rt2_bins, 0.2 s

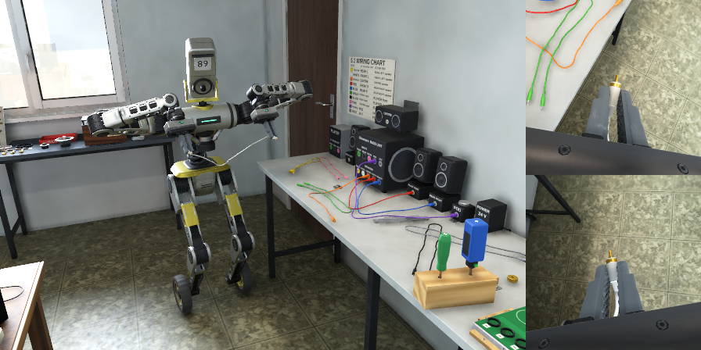R 394 -190 279, 57 9 -82, 16 -99 0, 11. L 384 189 281, 57 9 -82, 16 -99 0, 10. Base. Camera 1908 -616 698, -85 42 -33, 45 89 -4

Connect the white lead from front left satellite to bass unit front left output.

0 128 128 128 128 128 128 254 127 128 128 128 128 128 254 136 129 143
